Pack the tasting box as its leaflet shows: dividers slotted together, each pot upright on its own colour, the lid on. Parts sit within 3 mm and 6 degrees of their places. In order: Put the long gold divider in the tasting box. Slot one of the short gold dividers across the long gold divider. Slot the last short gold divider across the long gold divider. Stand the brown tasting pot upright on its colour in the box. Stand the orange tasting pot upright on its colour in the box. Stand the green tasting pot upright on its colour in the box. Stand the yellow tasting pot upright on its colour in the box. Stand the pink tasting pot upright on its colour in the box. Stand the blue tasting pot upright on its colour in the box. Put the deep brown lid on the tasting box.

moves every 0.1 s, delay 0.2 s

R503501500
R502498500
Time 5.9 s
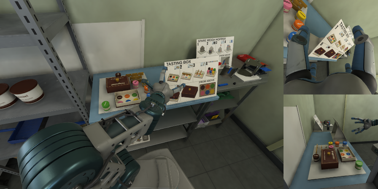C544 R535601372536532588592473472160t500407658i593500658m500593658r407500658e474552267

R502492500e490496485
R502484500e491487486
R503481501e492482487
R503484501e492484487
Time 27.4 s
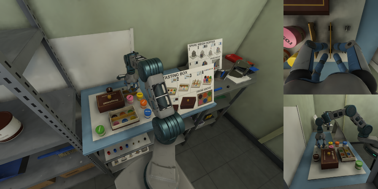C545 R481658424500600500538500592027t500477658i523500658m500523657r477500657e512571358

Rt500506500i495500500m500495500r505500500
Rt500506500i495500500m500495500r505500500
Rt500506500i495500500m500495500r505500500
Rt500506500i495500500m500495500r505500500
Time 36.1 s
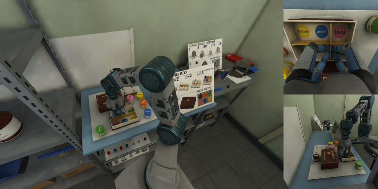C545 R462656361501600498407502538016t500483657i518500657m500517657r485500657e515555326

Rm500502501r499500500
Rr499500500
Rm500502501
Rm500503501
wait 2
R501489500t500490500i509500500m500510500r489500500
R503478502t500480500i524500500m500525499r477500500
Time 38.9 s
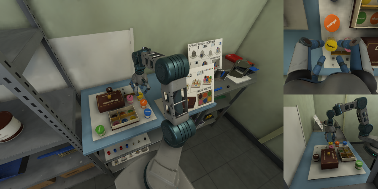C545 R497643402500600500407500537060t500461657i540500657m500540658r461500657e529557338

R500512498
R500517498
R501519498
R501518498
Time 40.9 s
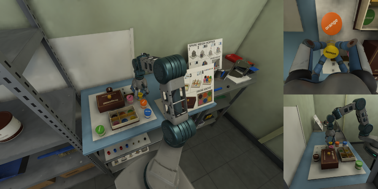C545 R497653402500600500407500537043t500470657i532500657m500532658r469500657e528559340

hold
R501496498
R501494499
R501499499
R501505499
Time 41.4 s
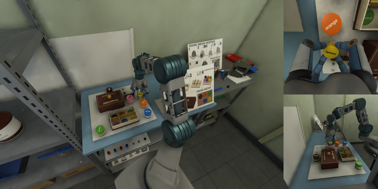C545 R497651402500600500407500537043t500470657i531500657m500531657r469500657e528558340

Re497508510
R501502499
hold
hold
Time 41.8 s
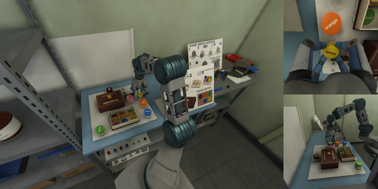C545 R497653402500600500407501537043t500470657i531500657m500531657r469500657e529560340

Rt500508497i486500495m500486495r513500495
R501500498t500503499i495500498m500495498r505500498
Rt500499500i501500500m500501500r499500500
Rt500497500i503500500m500503500r497500500
Rt500495500i505500500m500505500r495500500
Rt500492500i508500500m500507500r492500500
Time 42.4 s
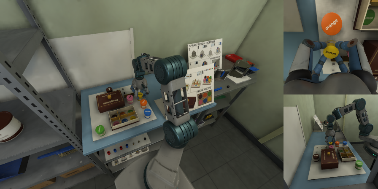C545 R497653402500600500407500537047t500468657i533500657m500534658r467500657e529559340

Rt500494500i505500500m500505500r494500500
hold
hold
hold
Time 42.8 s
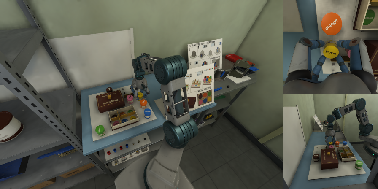C545 R497653402500600500407500537060t500461657i539500657m500539658r461500657e529559340

R501495499
R501489499
R501487499
R501489498
R501494499
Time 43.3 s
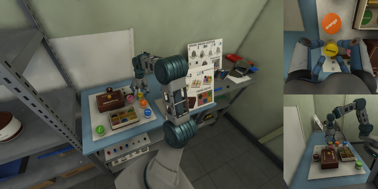C545 R497649402500600500407500537060t500461657i539500657m500540658r460500657e529559339

hold
hold
hold
R501489499
R498479498
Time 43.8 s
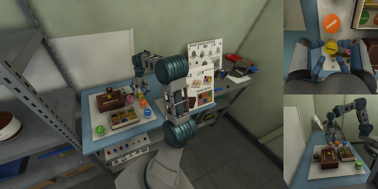C545 R497647402500600500407500537060t500461657i539500657m500540658r460500657e530558339

R485480493500501500500
R470489487
R463496485500502500500
R466501486
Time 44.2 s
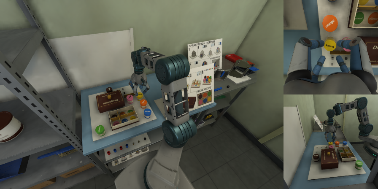C545 R493640401500600500408500538060t500461657i539500657m500540658r460500657e527557336

R476507490
R485511493
R494509496
hold
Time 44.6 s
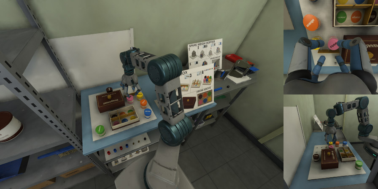C545 R480641396501600500408501540060t500461657i539500657m500540658r460500657e522557337

hold
hold
hold
R501506498
R501512498
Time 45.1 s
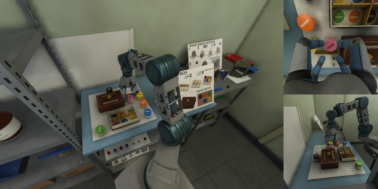C545 R479643395500600500408500540060t500461657i539500657m500540658r460500657e521557337

R501518498
R501519499
R502517499
R502513499
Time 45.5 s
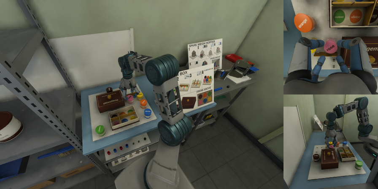C545 R479648395500600500408500540060t500461657i539500657m500540658r460500657e520558338

R501508498
hold
R501500499500501500500
hold
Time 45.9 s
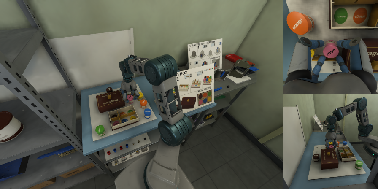C545 R479653395500600500408500540060t500461657i539500657m500540658r460500657e520559339

hold
Rt500504500i495500500m500495500r505500500
hold
Rt500504500i495500500m500495500r505500500
Rt500504500i495500500m500495500r505500500
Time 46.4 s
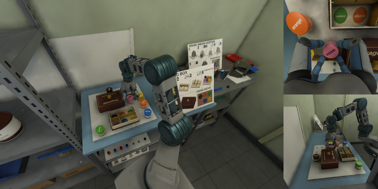C545 R479653395500600500408500540056t500462657i537500657m500538658r462500657e520559339

Rt500504500i495500500m500495500r505500500
Rt500504500i495500500m500495500r505500500
Rt500504500i501500500m500498500r501500500
R501501498t500503499i493500498m500493498r506500498
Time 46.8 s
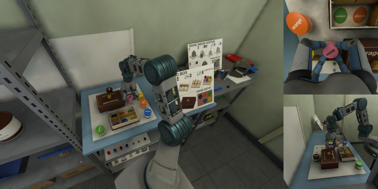C545 R479653395500600500408500540045t500468658i532500658m500532658r468500658e520559339

Rt500508497i486500495m500486495r514500495
Rt500511495i480500492m500480491r520500492
Rr519500492
hold
Rm500482492
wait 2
R502496498
R503493496
R506496492
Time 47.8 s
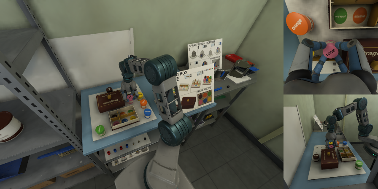C545 R479653395500600500408500540043t500469657i531500657m500530657r469500657e520559339

R508501489
R507504490
R505505493
R503504496
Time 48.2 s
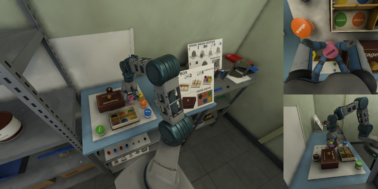C545 R481652392500600500408500540043t500469657i531500657m500530657r469500657e522557336

hold
hold
hold
Rt500505499i491500497m500491497r509500497
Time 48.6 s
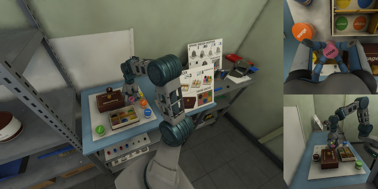C545 R482653391500600500408500540043t500469657i531500657m500530657r469500657e523557336

Rt500499500i501500500m500499500r501500500
Rt500498500i502500500m500502500r498500500
Rt500496500i504500500m500504500r496500500
Rt500494500i507500500m500508500r493500500
Rt500494501i507500500m500508500r493500500
Ri505500500m500505500r495500500
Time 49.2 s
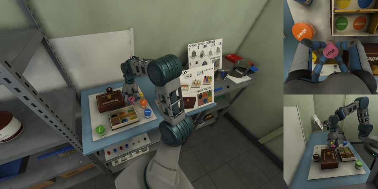C545 R482653391500600500408500540049t500465657i534500658m500534658r466500658e523557336

Rt500499500i502500500r498500500
hold
hold
R501495499
R501489499
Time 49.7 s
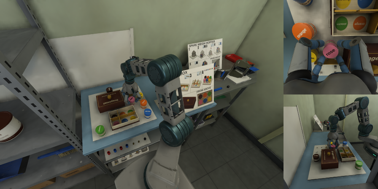C545 R482653391500600500408500540060t500461657i540500658m500540658r460500658e523557336

R501487499
R501489498
R501494499
hold
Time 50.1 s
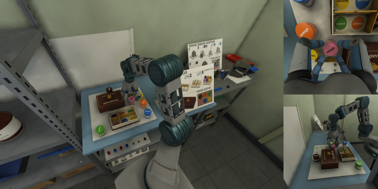C545 R482648391500600500408500540060t500461657i540500658m500540658r460500658e524556334

hold
hold
R499496501500495500500t500505500i494500500m500493500r506500500
R498493504500489500500t500511500i488500500m500487500r513500500
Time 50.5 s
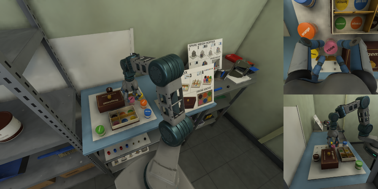C545 R482647391500600500408500540060t500461657i540500658m500540658r460500658e524556334

R497494507500482500500t500511500i488500500m500487500
R496496508500477500500t500503500i498500499m500498499r502500499
R495498509500474501500t500504498i493500497m500492497r507500497
R496499509500472500500t500504500i495500500m500496500r504500500e491512516
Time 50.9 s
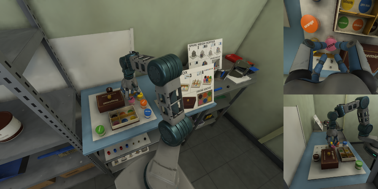C545 R480645394500600500401500517038t500471657i529500658m500528658r471500658e522557336

R496500509501471500500t500504499i494500498m500493498r507500498
R496500508501471500500t500506498i490500496m500490496r510500496
R495500507500471500500t500501501i499500501m500500501r500500501
R496500508500471500500t500501500i497500500m500497500r502500500
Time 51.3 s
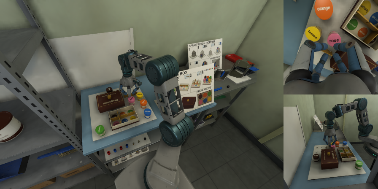C545 R478644398500600500403500475027t500476656i523500655m500522655r478500655e520560339

R496501508501471500500t500505498i493500497m500493497r507500497
R496501508501471500500t500501500i500500501m500499500r501500500
R495502508500471500500t500503500i496500499m500496499r504500499
R496502509500472500500t500496502i505500503m500505503r495500503
